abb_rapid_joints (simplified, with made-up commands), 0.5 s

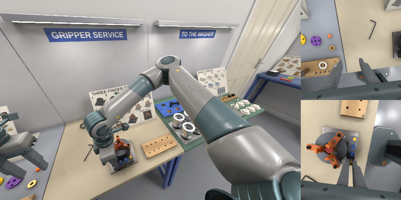R joints 104 10 -108 123 -87 70 20, 414 28 75, 0 0 -100, -100 -1 0, 10. L joints 104 61 -95 130 -81 91 -111, 460 296 161, 0 0 -100, 0 -100 0, 54. Torso joints 664. Base. Camera 136 -34 587, 75 -34 -57, -41 -91 0
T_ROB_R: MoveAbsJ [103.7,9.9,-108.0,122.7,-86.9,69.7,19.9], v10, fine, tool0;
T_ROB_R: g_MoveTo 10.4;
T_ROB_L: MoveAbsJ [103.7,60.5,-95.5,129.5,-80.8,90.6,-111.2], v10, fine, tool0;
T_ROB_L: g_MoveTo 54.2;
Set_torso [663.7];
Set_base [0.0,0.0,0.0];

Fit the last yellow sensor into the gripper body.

T_ROB_R: MoveAbsJ [103.5,9.7,-108.2,122.8,-87.3,69.6,20.3], v10, fine, tool0;
T_ROB_R: g_MoveTo 0.4;
